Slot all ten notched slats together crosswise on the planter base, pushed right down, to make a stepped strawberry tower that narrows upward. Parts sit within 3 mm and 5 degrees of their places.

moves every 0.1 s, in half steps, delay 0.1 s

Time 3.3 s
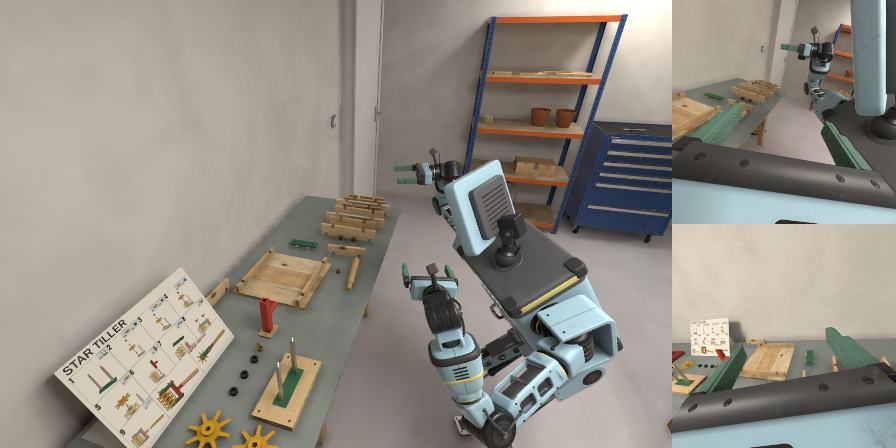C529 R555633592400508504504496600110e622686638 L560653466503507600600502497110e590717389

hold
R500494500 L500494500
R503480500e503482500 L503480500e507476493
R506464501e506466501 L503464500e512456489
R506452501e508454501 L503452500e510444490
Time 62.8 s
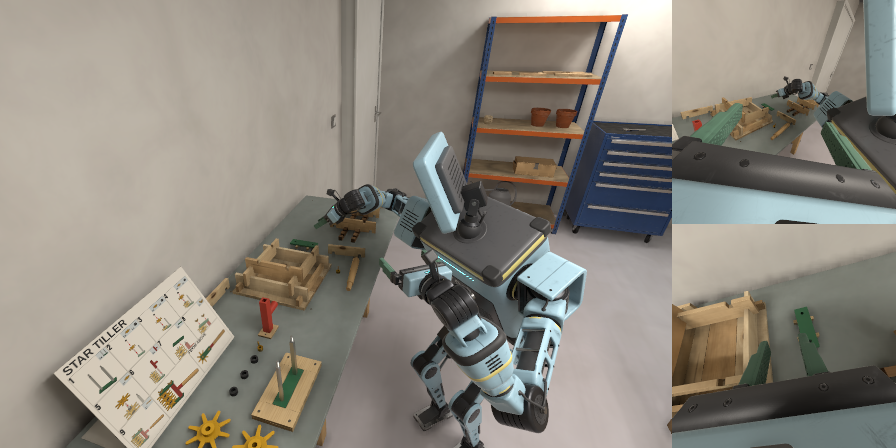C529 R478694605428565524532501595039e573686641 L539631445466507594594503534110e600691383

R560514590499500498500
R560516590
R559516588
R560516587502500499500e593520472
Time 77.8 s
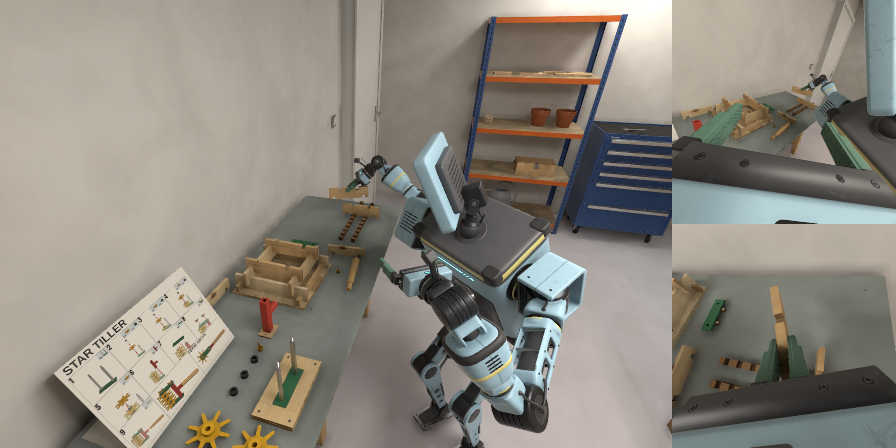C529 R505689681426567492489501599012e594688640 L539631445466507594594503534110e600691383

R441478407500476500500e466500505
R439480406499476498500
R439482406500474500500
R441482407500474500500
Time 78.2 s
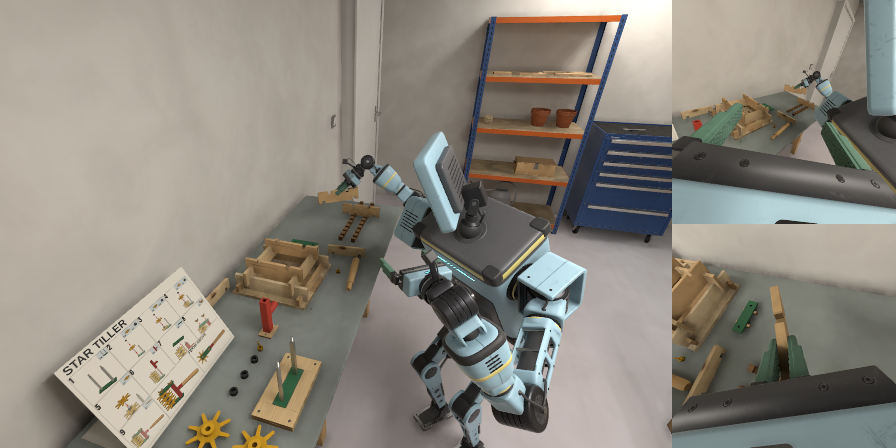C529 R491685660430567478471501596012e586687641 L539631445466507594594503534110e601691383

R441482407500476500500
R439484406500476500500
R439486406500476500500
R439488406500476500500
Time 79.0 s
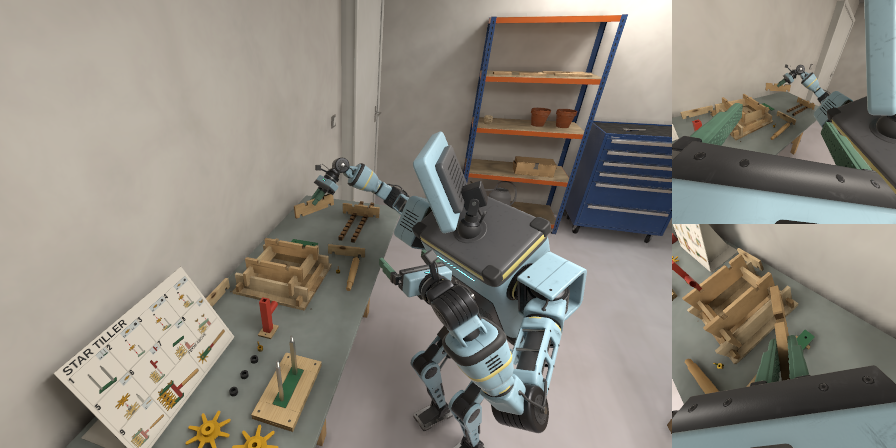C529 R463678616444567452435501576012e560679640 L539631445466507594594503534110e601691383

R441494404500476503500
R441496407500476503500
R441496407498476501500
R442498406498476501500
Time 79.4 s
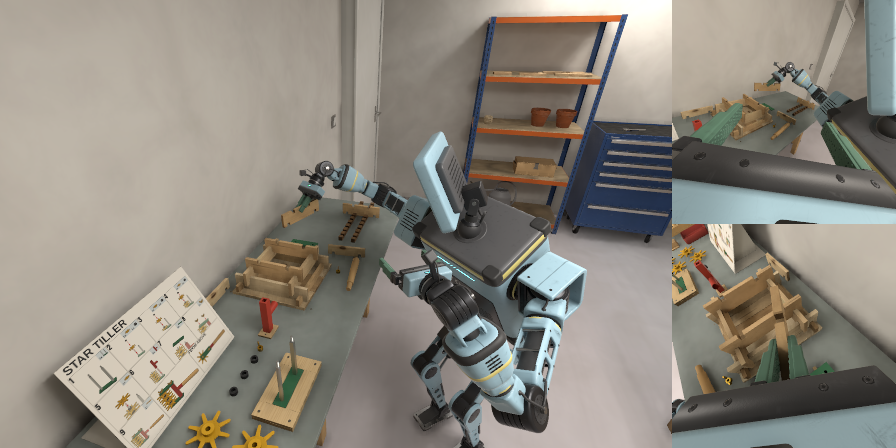C529 R451678598452567443424501565012e544673634 L539631445466507594594503534110e601691383

R442500406498476501500
R442502406498476501500
R442504406497476502500
R443510408497476502500e426474438
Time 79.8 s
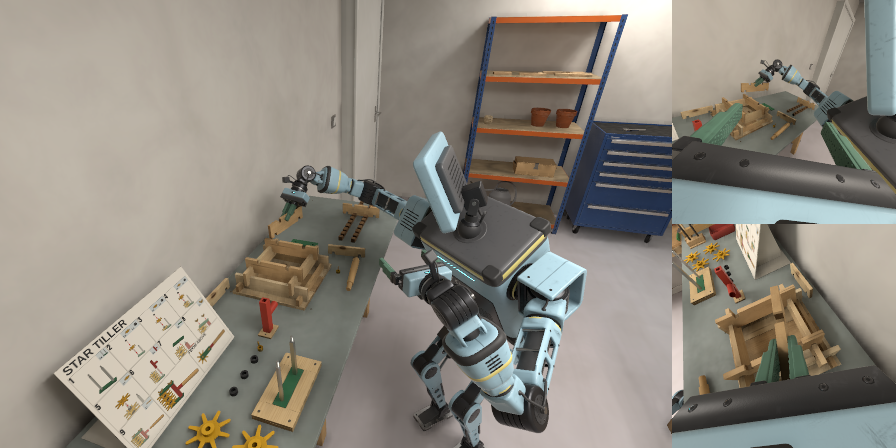C529 R438678577464565434413501549012e528665624 L539631445466507594594503534110e601691383

R443520410497476502500e426484428
R451532422498480501500
R469536451498488501500
R485534479498494501500
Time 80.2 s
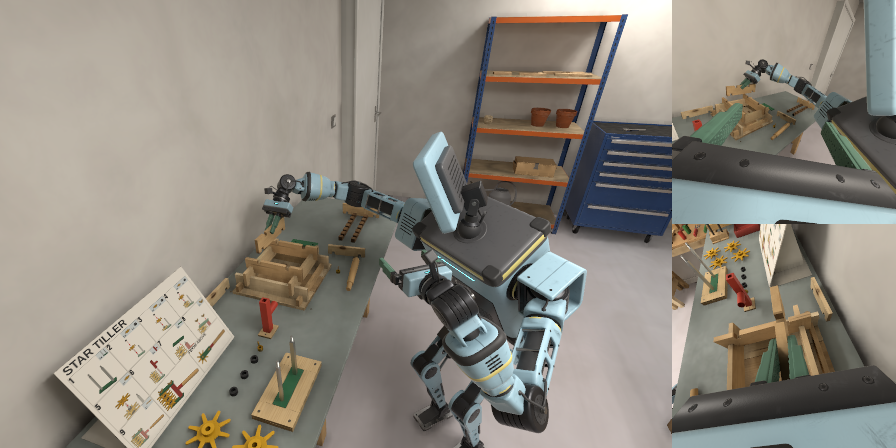C529 R427683559475564427406501534012e515662610 L539631445466507594594502534110e601691383

R496518495
R500504500
hold
hold
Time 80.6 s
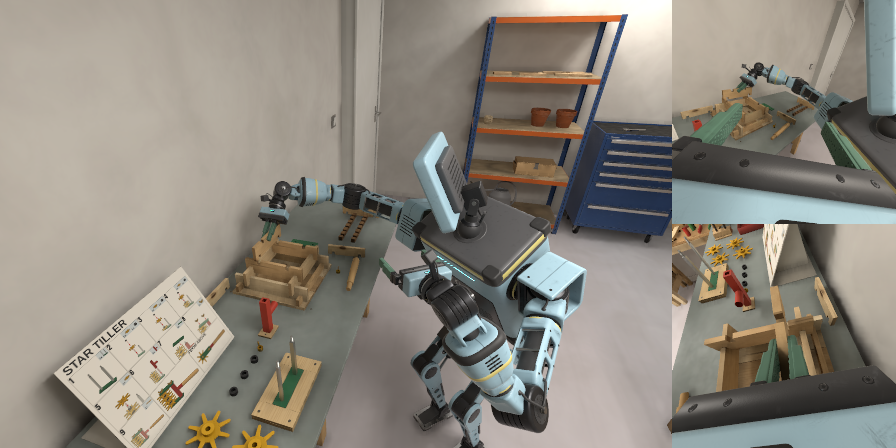C529 R426686557475563426405501532012e514663609 L539631445466507594594503534110e601691383

R501504502501500502500
R501510504
R501518504
R501524502
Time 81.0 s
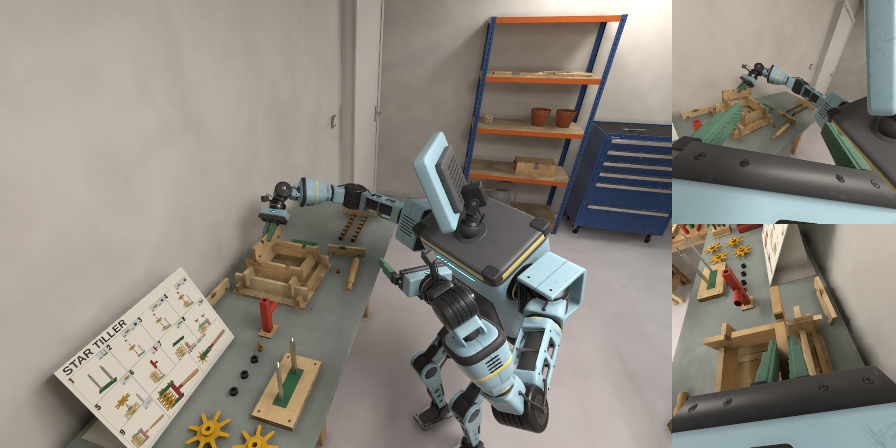C529 R426687558475563427405500532012e515664610 L539631445466507594594503534110e601691383

R500526500
R500526500
R500526500
R500526500
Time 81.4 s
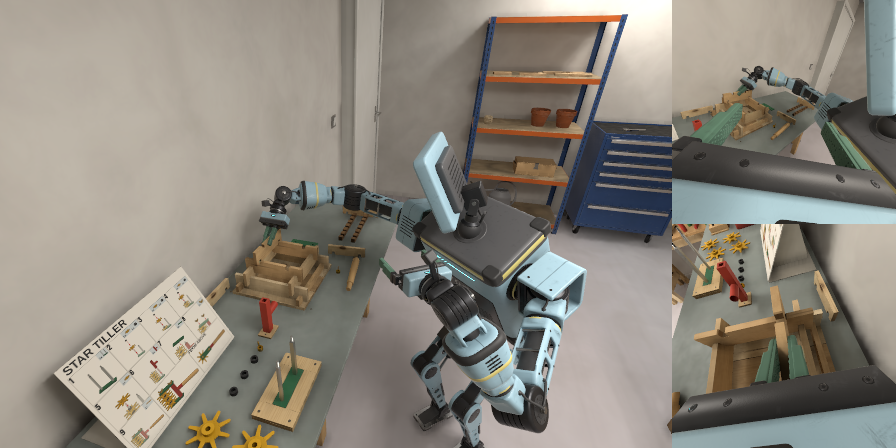C529 R426694558475563427405500532012e515665610 L539631445466507594594503534110e600691383

R500520500
R500512500
R500506500
hold
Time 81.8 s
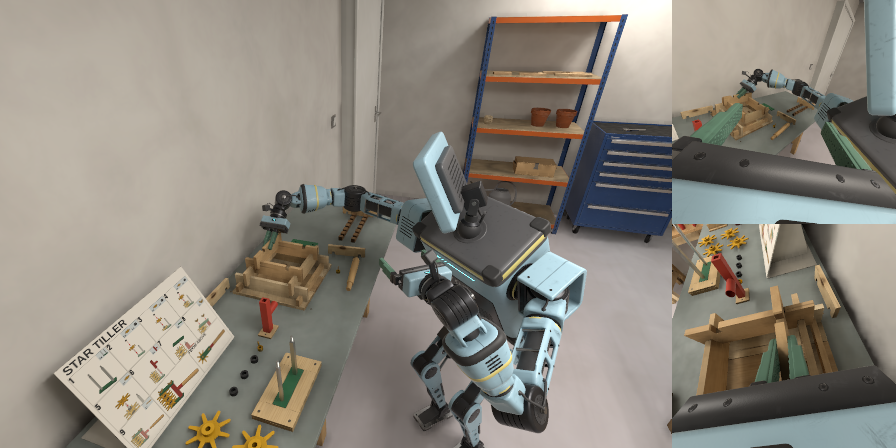C529 R426697558475564427405500532012e515666610 L539631445466507594594503534110e601691383

hold
R500504500500500500528
hold
hold
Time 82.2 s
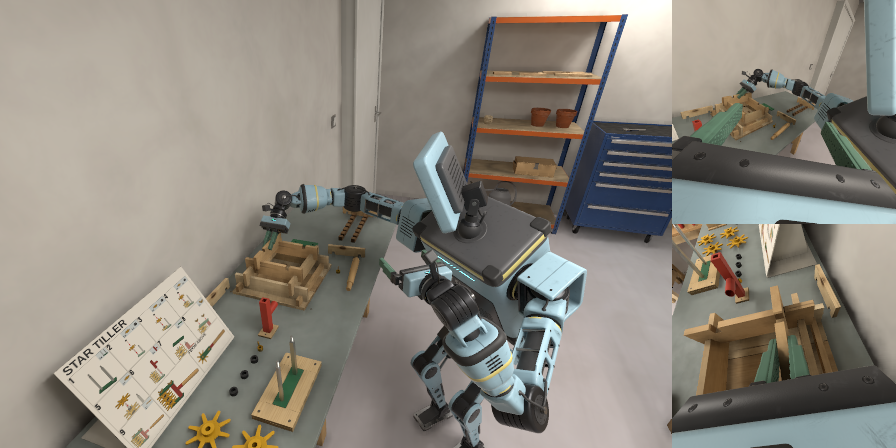C529 R426697558475564427405500532028e515666610 L539631445466507594594503534110e601691383

hold
R500496500
R501478502
R501456502
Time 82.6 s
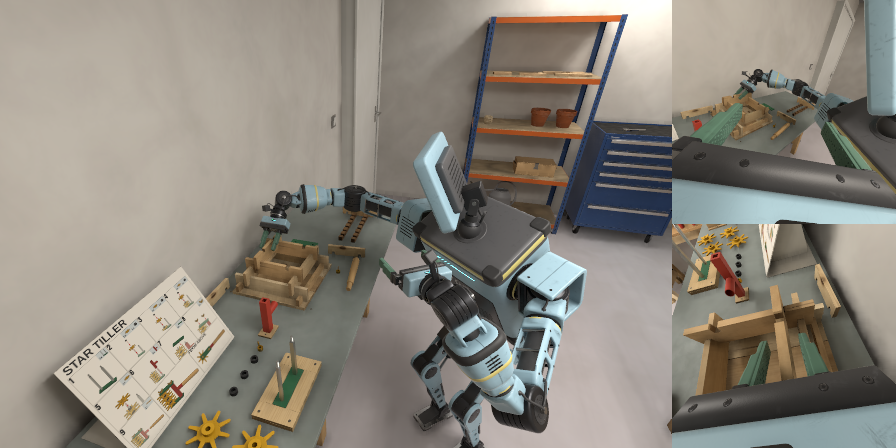C529 R426695558475564427405500532040e515666611 L539631445466507594594503534110e601691383

R502428503
R507410510500504500500
R526424536500514500500
R548454567500522500500
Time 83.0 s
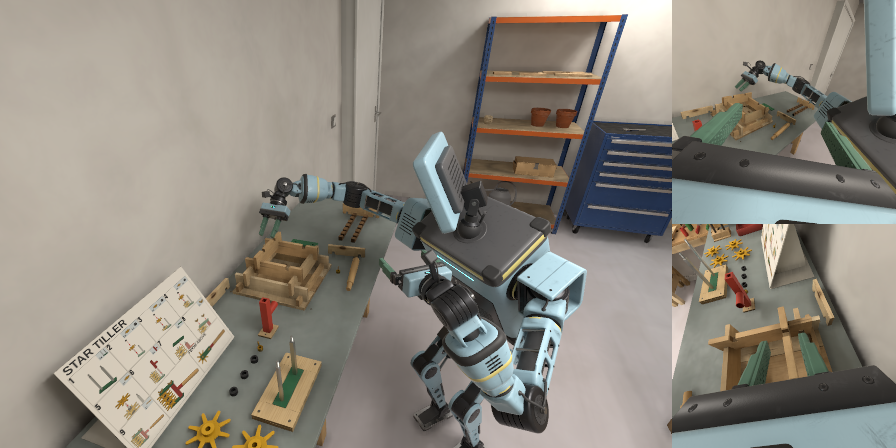C529 R430678563470564429408500539040e518661613 L539631444466507594594502534110e601691383

R559486586500526500500
R560506590500528500500
R560516587500528500500
R560518587499528498500
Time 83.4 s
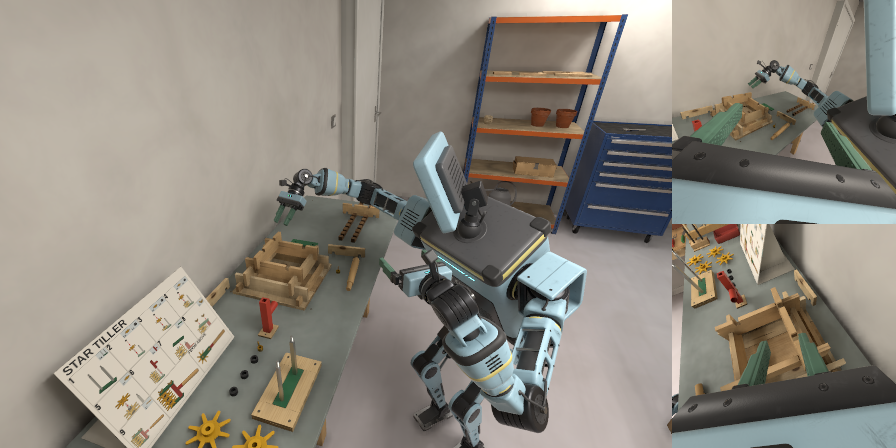C529 R442679580457564436417499556040e536669630 L539631445466507594594503534110e600691383

R560518587499528498500
R562518589502528499500e586540537
R562520589502528499500
R562518589499528498500
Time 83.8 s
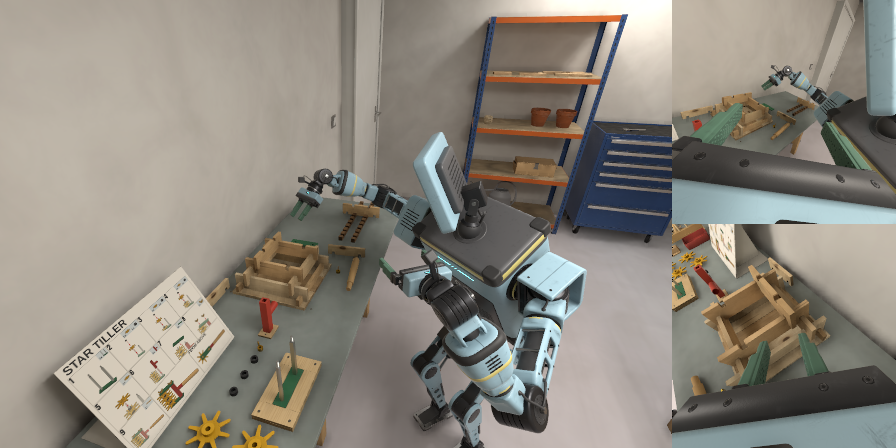C529 R457684602443564449433500574040e555679638 L539631445466507594594503534110e600691383

R563516588499526498500
R562518589502528499500
R562520589502528499500
R564520589500528500500
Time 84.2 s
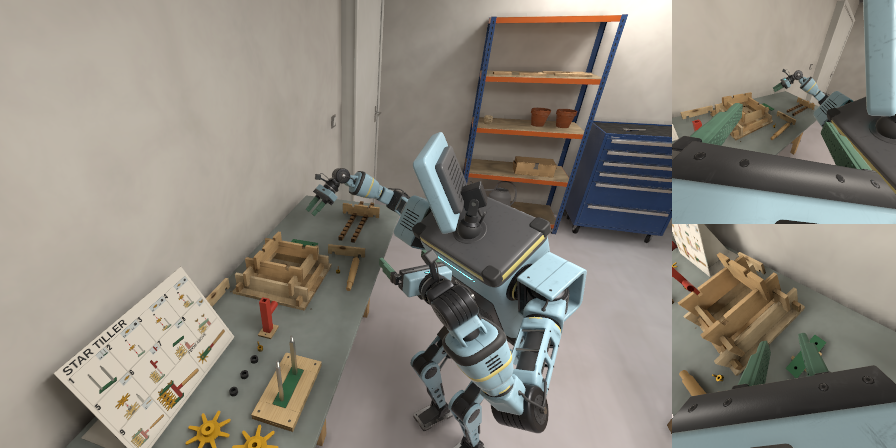C529 R469687619434564460448500586040e573687641 L539631445466507594594503534110e600691383

R564518589500528500500
R563518590499528498500e573516495
R563518590500528497500
R564518589502528499500
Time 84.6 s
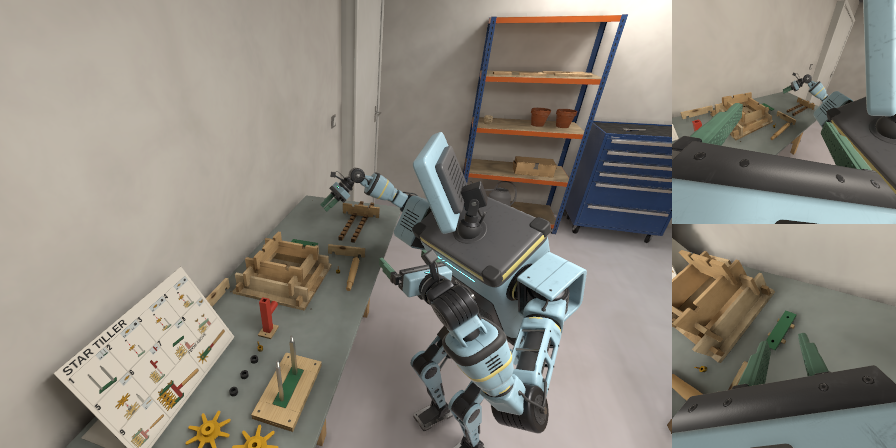C529 R484692639428565475468501595040e590692639 L539631445466507594594503534110e600691383

R564518589500528500500
R564520589500528500500
R564520589500528500500
R564518589499530498500
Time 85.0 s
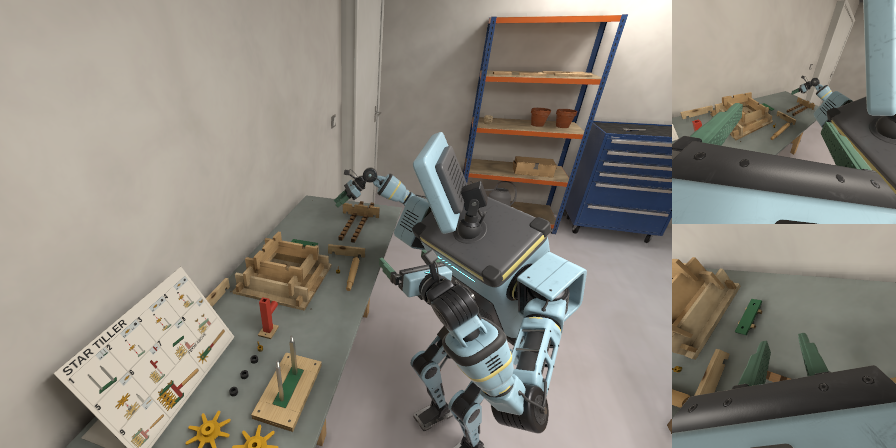C529 R500696661424565493492501600040e602695636 L539631445466507594594503534110e600691383

R565518591500530497500
R565518591502528499500
R567520590500528500500
R566522588500528500500
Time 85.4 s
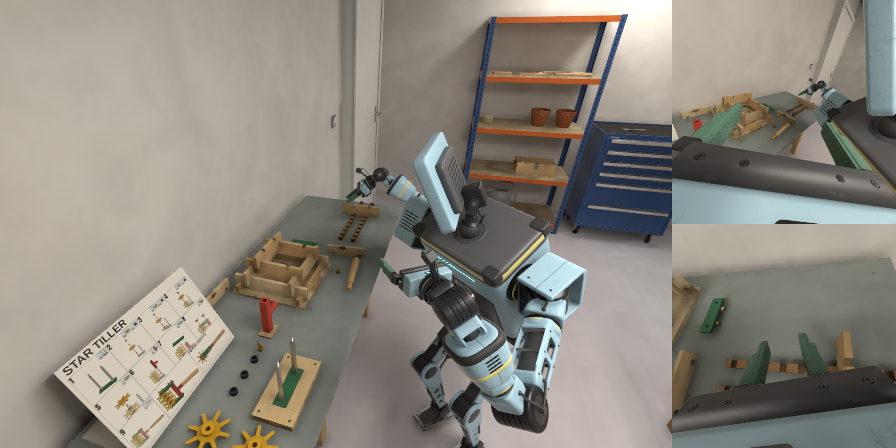C529 R513700679425565508511501599040e610695633 L539631445466507594594503534110e600691383

R564530585500528500500
R559538578500526500500e515512489
R540542555500518500500e506518491
R520540528500510497500e501520492
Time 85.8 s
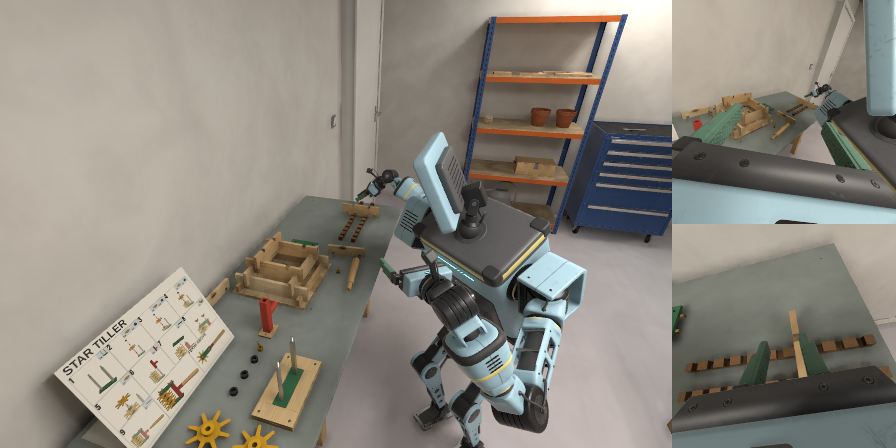C529 R525708695427565521529502596040e614698631 L539631445466507594594503534110e600691383

R507524510e501512494
R501508502e500504497
Re502500499
hold
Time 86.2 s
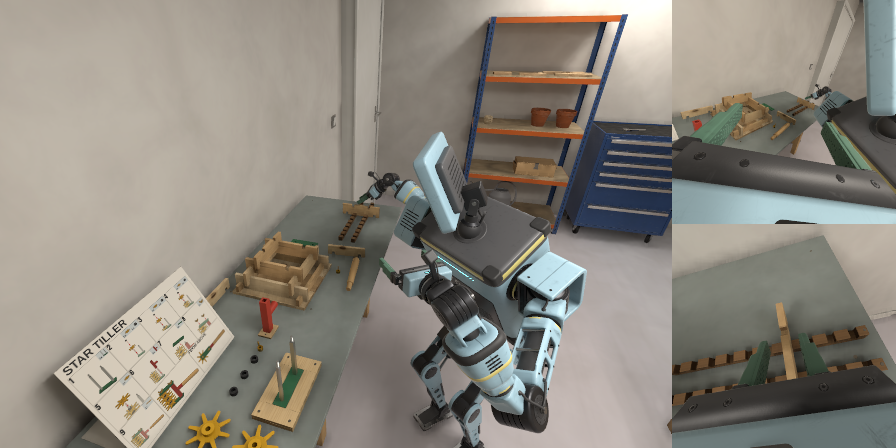C529 R526711696428566522530501595040e614699630 L539631445466507594594503534110e600691383

R500502500
R499510498
R499524498
R500536500501500502500
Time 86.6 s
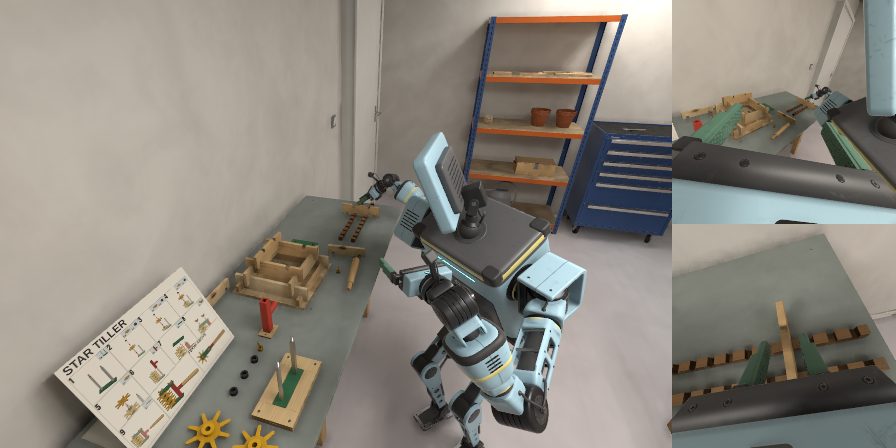C529 R525714696428566522530501595040e614701630 L539631445466507594594503534110e600691383

R500544500
R500540500
R500528500
R500514500
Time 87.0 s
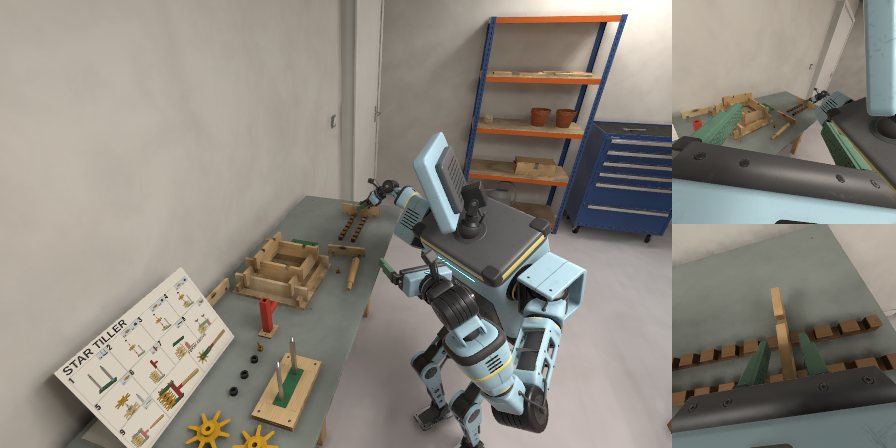C529 R525722696428565522530501595040e614705628 L539631445466507594594503534110e600691383

R500504500
hold
R500500500500500500460
hold
hold
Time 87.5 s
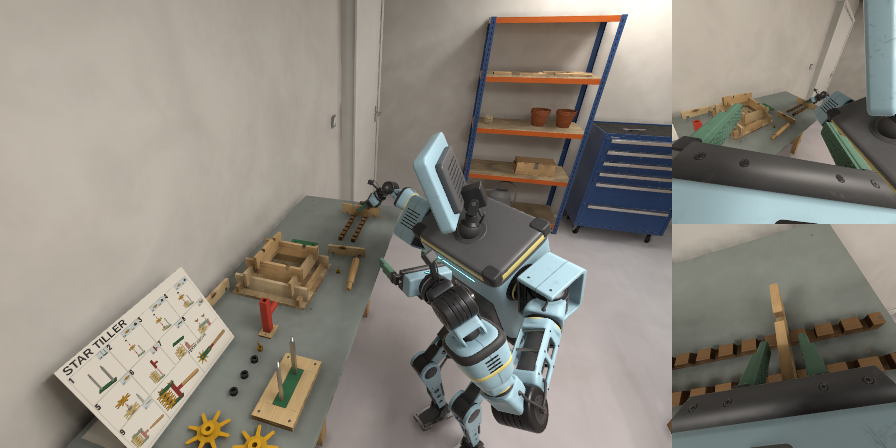C529 R525723696428565523530501595025e614705628 L539631445466507594594503534110e600691383

hold
hold
hold
R500488500
R500468500
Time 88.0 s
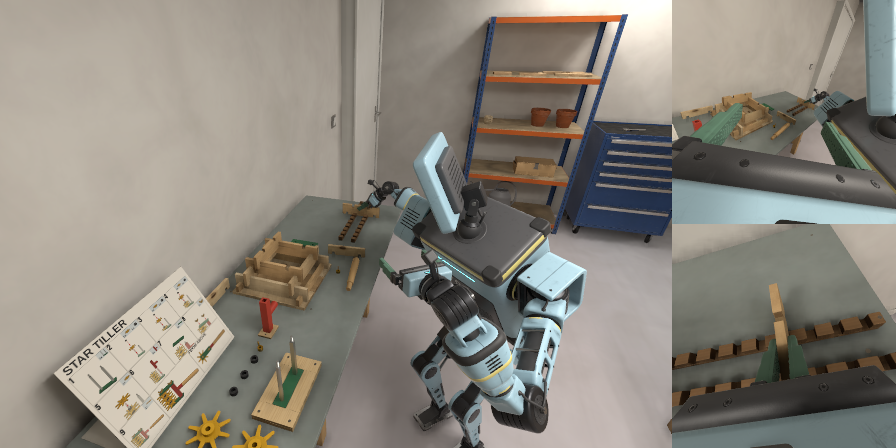C529 R525722696428565523530501595012e614705628 L539631445466507594594503534110e600691383

R496442495
R495414489500496500500e497464517
R485406472499490498500
R472422444499484498500
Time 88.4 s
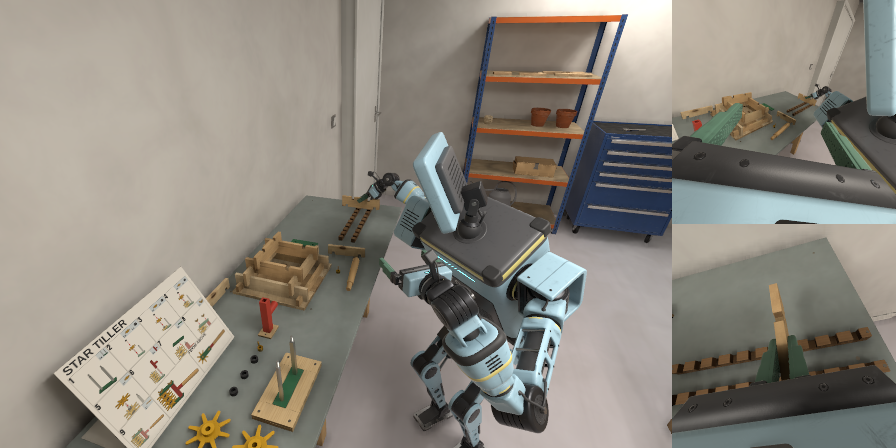C529 R524705693427566520527501596012e614697631 L539631445466507594594503534110e600691383

R461440425499478498500
R457452413499474498500
R455462410500472497500
R453466408500472497500
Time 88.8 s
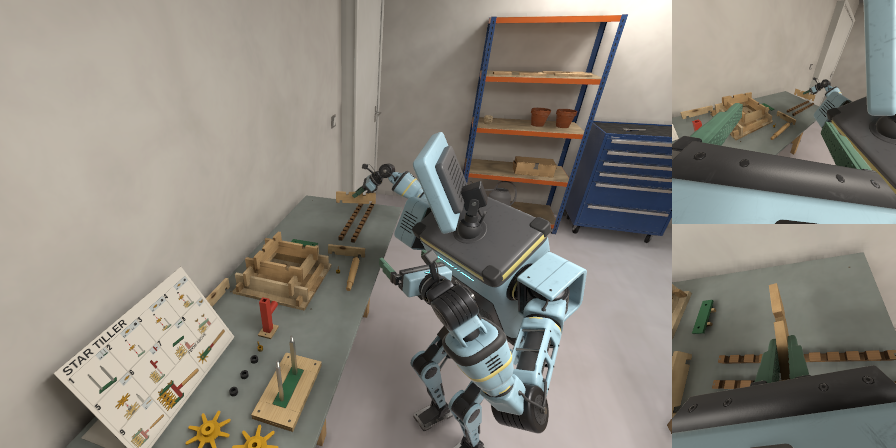C529 R515694675426567507509500600012e612692634 L539631445466507594594503534110e600691383

R454470405498472497500
R454472405499472498500e466492515
R454474405500472497500
R454476405499470498500
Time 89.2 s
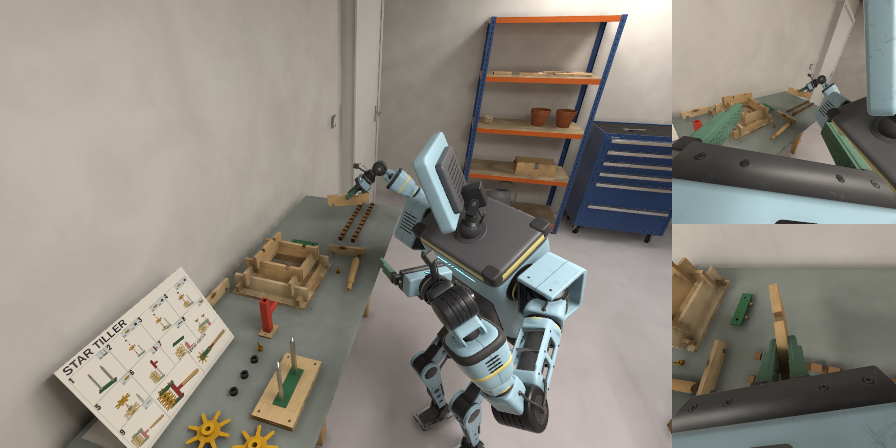C529 R504687654428569491488500599012e606689637 L539631445466507594594503534110e600691383

R454478405500470500500
R454478405500472500500
R454480402500472500500
R454482402500470500500
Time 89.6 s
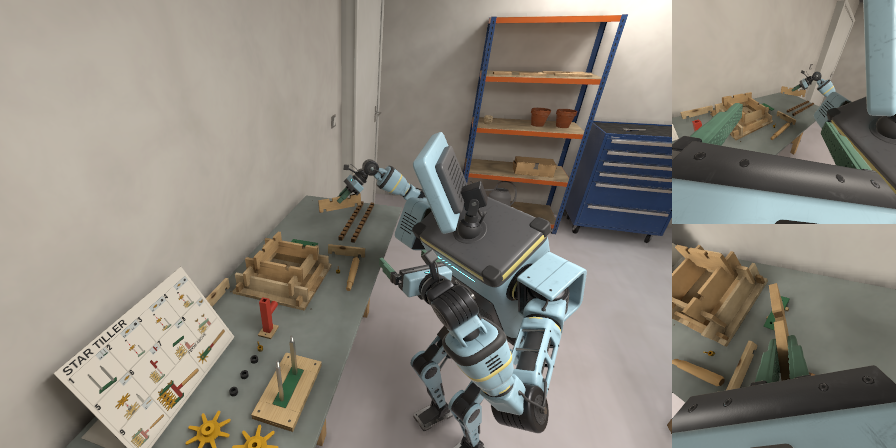C529 R494682633432569475466500594012e596686640 L539631445466507594594503534110e600691383

R455484404500470500500
R455486404500472500500
R455488404500472500500
R454488402498470501500
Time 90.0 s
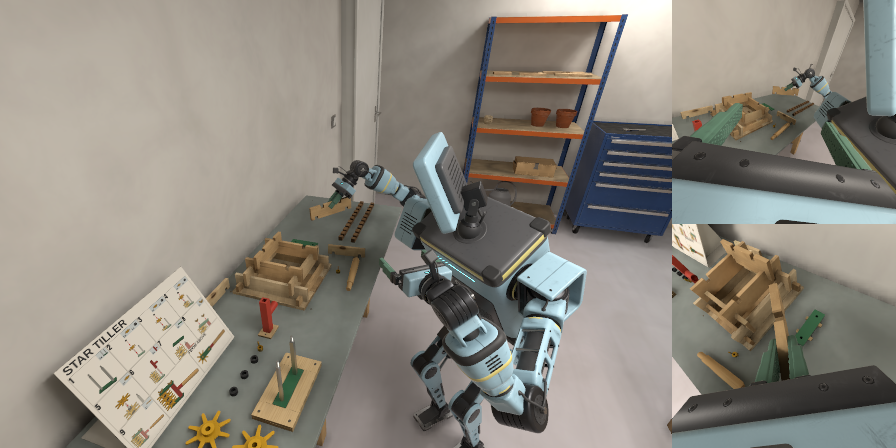C529 R483679609441569460444500583012e581682642 L539631445466507594594503534110e600691383

R454490402498470501500
R455492404498472501500
R455496404498472501500
R455496404498470501500
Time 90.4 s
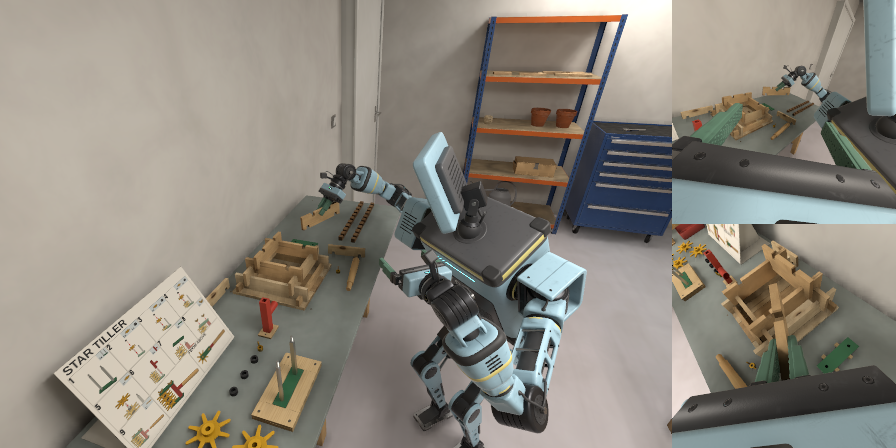C529 R474678590449569448429501570012e564678641 L539631445466507594594503534110e600691383

R455498404498470501500
R457500403497472502500
R458504404497472502500
R458508407497472502500
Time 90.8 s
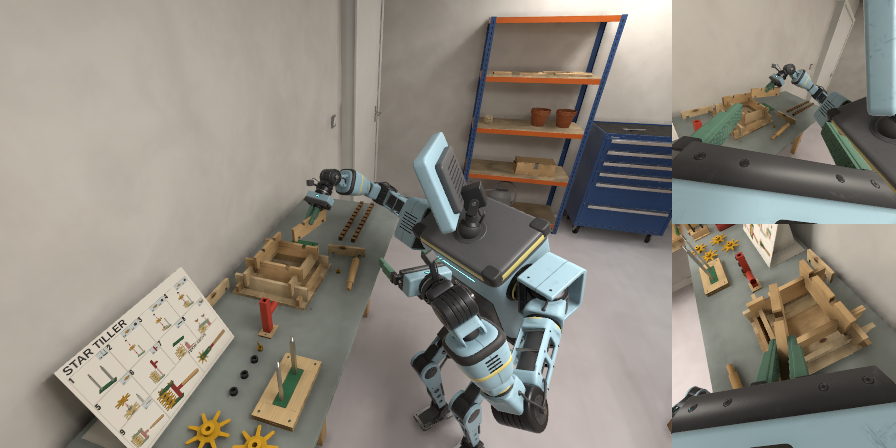C529 R465678569462567437415501552012e547673636 L539631445466507594594503534110e600691383

R458516407497472502500
R460526410497474502500
R469534429498480501500
R481538460498488501500
